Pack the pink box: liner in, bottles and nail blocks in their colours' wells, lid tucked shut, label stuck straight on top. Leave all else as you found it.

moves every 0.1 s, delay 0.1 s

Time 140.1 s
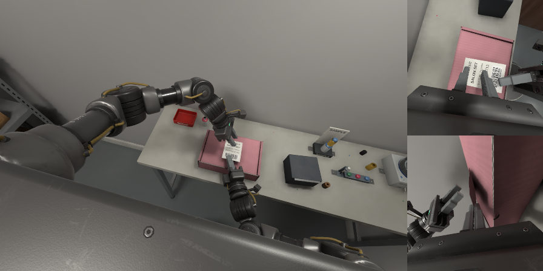C558 R528679336486519597496598480000e587642242 L536674351548587487474500403028e447601337 E515558

R499502500 L500520500
L500514501
R500500500500500500510 L500511499
R500498500500500501509 L500508499
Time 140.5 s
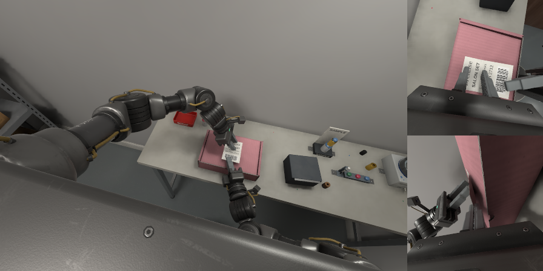C558 R528681335486519597496598480000e587643242 L537682351549586487474500403028e450603335 E515558

R500497500 L501507500500500500500
R501498500
R501498500
R499498494
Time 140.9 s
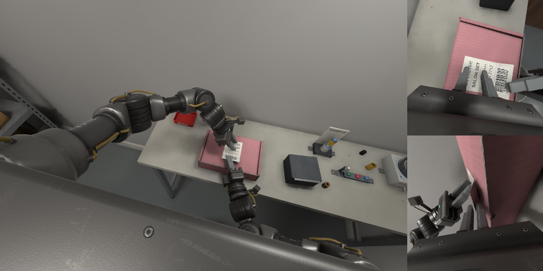C558 R528680336486519597495598480008e587642243 L537683352549586487474500403028e451604335 E515558

R497497486 L501504499
R494494477e501503489 L500498497
R493492473 L499491493e493496504
R493491472 L496489481
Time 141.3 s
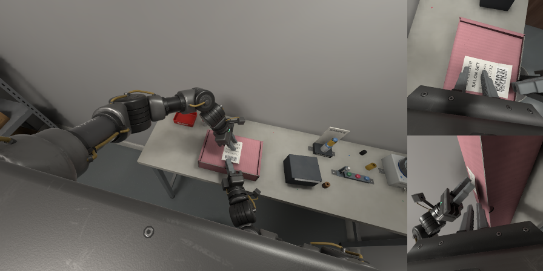C558 R526678330486519597495598480008e588643239 L536683351549586487474500403028e450604335 E515558

R494491476 L492492471
R496494484 L492502471
L494508481
L498512492
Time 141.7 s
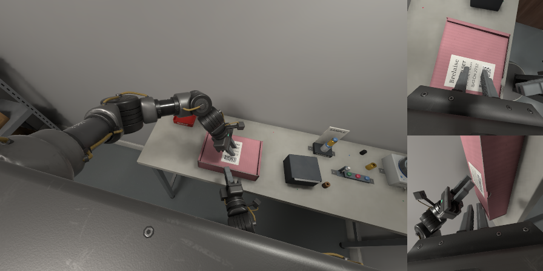C558 R524675321486519597495598480008e588644234 L534680342549586487474500403028e443606334 E515558

L500511498
hold
R499500500 L500504499
hold
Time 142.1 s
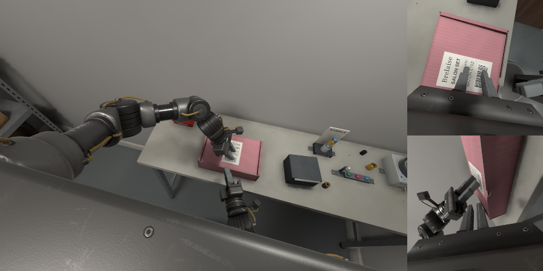C558 R524675321486519597495598480008e588644234 L534683340549586487474500403028e443608333 E515558

hold
hold
hold
R499493493 L498495500
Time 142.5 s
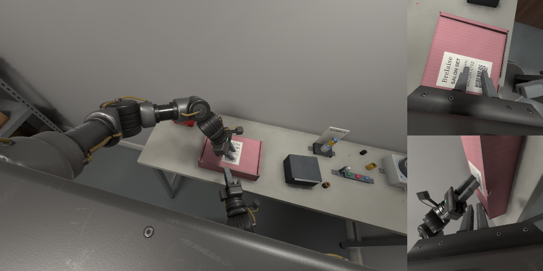C558 R524675321486519597495598480008e588644234 L534683340549586487474501403028e443608333 E515558

R498484485 L496485500
R500473477498497502500 L494470502
R507467475497493504540 L490459502500499498500
R528470488495489506540e564476505 L484451506500497495500
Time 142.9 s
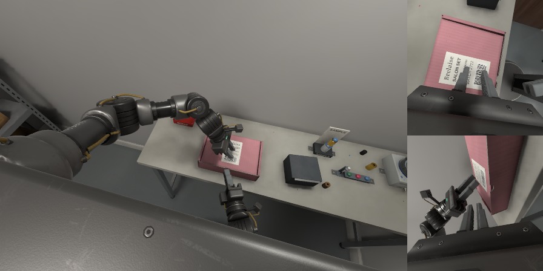C558 R523669316485520597494598479008e590643231 L532678340549586487474500403028e440605334 E515558

R549477507494487507540e584459519 L475451510499495492540
R563481522494487507540e592443526 L464455516499493489540
R564482527493488506539 L454462520499492486540
R562479526493489505500 L447465519500490485540
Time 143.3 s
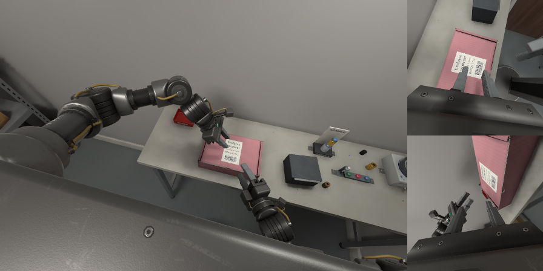C558 R541658317466526591489595469063e626623237 L520657345559580491482502402047e416599335 E515558

R561475523492489505500 L444463517500489484526
R561474518490488505500 L446460514499488484500e428485470
R563475516488487506500 L448457513499487484500
R558481513486487506500 L450455513499485483500
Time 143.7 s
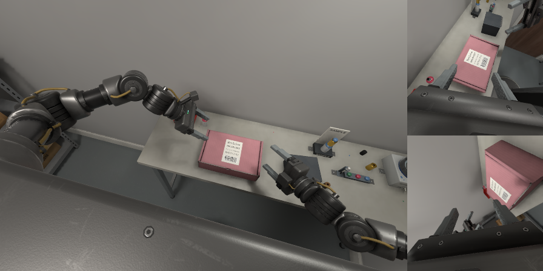C558 R566649326451533581489590457080e649594239 L500642352575566501498504400080e389594324 E515558

R550486509486487505500 L452455513500485483500
R536490505488490504500 L456460512500486484500
R525492503492493503500 L463466511500488486500
R512496501 L473476508500491489500
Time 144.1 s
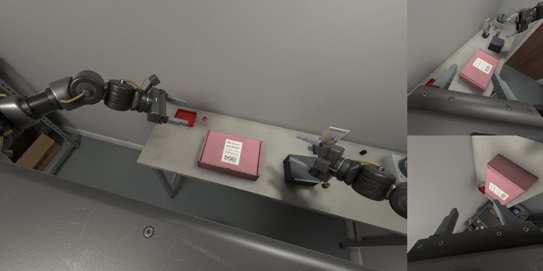C558 R582644329439541568490581442080e655581237 L484627356585551515516503401080e372588312 E515558

R506499501 L483484506500493493500
R501501501499500500500 L492492504500496496500
hold
hold
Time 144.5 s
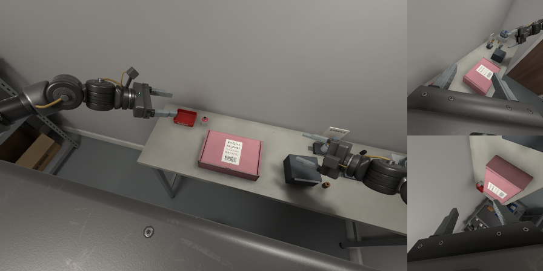C558 R586643329436542564491578439080e655579238 L476620358588542524526500403080e365584304 E515558

hold
hold
hold
hold
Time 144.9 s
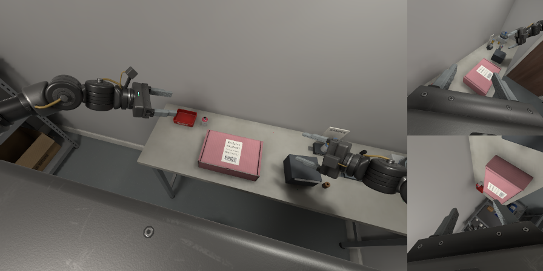C558 R586643329436543564491578439080e656579237 L476620358588542524526500403080e365584304 E515558

hold
hold
hold
hold
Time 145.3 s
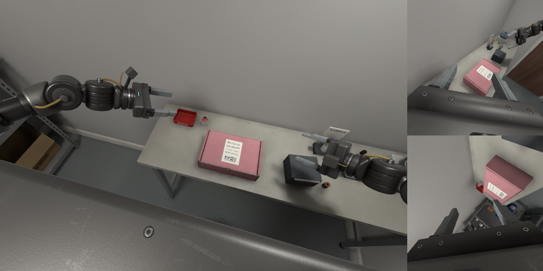C558 R585643329436543564491578439080e655579237 L476620358588542524526500403080e365584304 E515558

done
